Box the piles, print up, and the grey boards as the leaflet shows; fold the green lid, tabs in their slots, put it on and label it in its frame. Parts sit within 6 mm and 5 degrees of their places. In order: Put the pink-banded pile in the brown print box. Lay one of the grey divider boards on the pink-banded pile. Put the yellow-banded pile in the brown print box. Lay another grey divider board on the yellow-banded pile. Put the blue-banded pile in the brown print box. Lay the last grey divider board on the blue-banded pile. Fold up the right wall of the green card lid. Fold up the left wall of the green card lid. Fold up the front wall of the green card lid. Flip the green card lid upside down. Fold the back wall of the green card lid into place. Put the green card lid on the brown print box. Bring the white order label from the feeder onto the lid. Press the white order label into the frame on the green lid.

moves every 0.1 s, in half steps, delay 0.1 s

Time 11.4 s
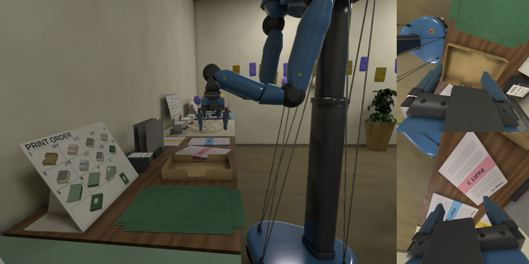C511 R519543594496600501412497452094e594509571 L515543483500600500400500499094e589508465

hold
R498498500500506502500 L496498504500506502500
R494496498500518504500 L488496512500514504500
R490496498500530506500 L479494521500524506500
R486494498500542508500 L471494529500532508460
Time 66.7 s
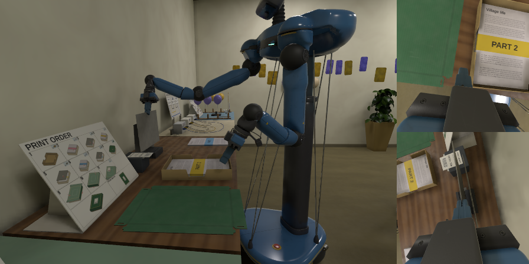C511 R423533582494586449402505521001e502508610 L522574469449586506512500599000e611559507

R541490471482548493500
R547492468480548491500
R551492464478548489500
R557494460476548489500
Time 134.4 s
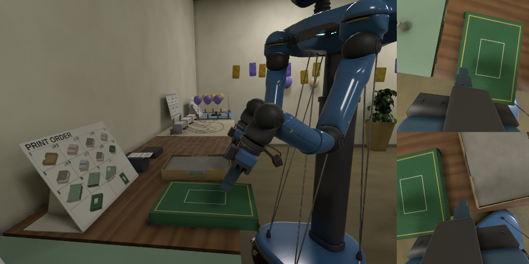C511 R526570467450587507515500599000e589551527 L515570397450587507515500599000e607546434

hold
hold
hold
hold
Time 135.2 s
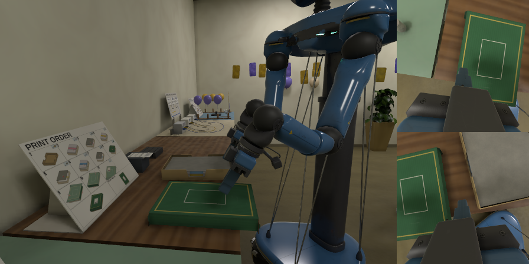C511 R525571467451587508515500599000e589551527 L515571396451587508515500599000e607546433

hold
hold
hold
R480516491 L480514493
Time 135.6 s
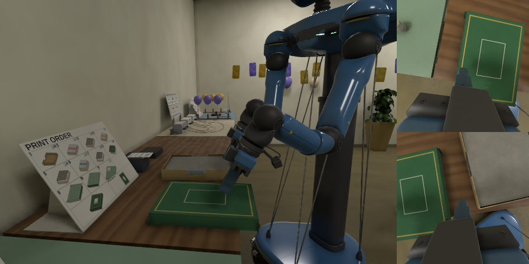C511 R525570467451587508515500599000e589551527 L515570396451587507515500599000e607546434

R457532481 L457532485
R439546474 L439546478
R429554468 L431554472
R439556470 L441556478
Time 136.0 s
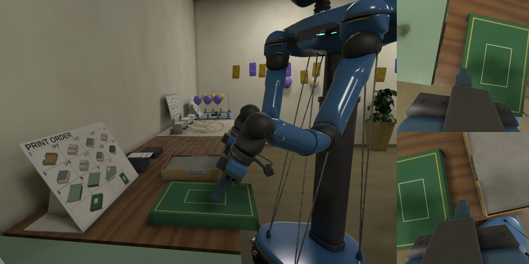C511 R517577463451587508515500599000e586549524 L507577393451587508515500599000e601542431

R457552478 L459552485
R480550487 L480548495
R494544492 L494542504
R500528492 L502526512
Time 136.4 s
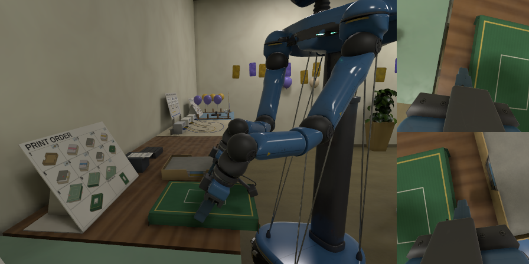C511 R507589458451587508515499599000e580545520 L497589390451587508515500599000e594535427

R500508486 L502508514
R497500482 L501500516500498500500
R497500484 L503500516
R500498490 L502502510
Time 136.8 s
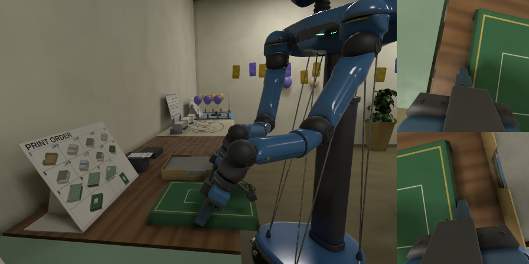C511 R506592456451587508515500599000e579544518 L497592393451587507514500599000e595536429

R502494494498498500500 L500498508
R500476494 L500478508
R500452494 L500454508
R500436496 L500440510
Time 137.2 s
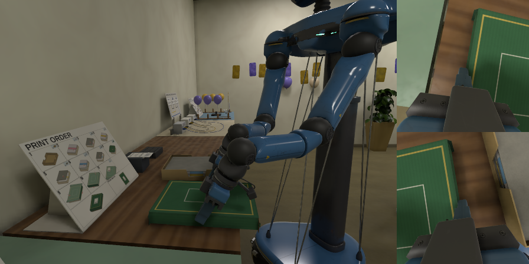C511 R506591455451587508515499599000e579544517 L497590393451587506514501599000e596537430

R500432502 L501436516
R493442526498498500500 L497446540
R486458555 L492462568502500500500
R483478579498496500500 L489482592502498500500
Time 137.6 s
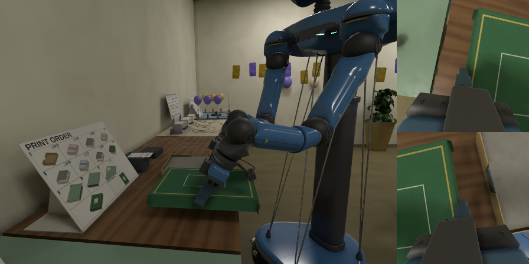C511 R506578458450586508514499599000e579544518 L497577396450587506513501599000e595538431

R481492591 L488494605
R481496595498496498500 L488500606502500500500
R479496593498496498500 L488500606504498498500
R479498593500496500500 L488502606504498498500
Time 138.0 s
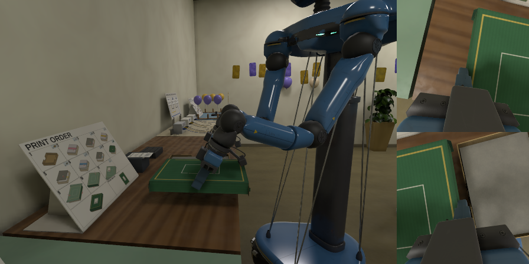C511 R502575478451587506512500599000e581550531 L495575416450587504511502599000e597542441

R481498591500496500500 L488500605502498500500
R481498591498496500500 L488500605
R481498589498496500500 L488500603504500500500
R485498573 L489500586504500500500
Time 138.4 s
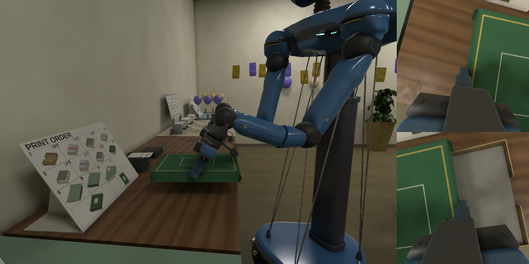C511 R498575499451587505510499600000e584555542 L492575437451587503508501600000e597544450

R490498552 L492500566502500500500
R495498524498498500500 L497500538
R498498504 L501498518
hold
